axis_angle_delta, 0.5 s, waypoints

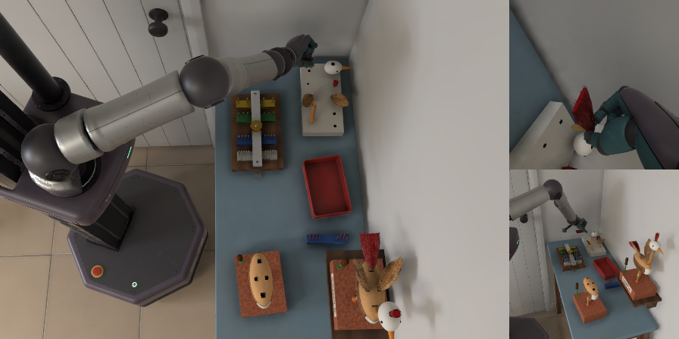R 482 573 895, 63 21 -75, -32 95 -1, 0, tips 15 38 124, 16 56 125, 7 44 67, -10 41 59, -22 41 54. Base. Camera 569 -197 2178, -10 29 -95, 95 32 0

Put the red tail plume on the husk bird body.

position: 0.0 -0.5 1.0; rotation: -0.14 0.09 -0.99 0.8; gripper: 0.1; thumb: 0.1 0.6 -0.2; index: 0.1 -0.5 -0.2; middle: 0.0 0.0 0.0; ring: 0.0 0.0 0.0; little: 0.1 0.0 0.0
base: 0.0 0.0 0.0
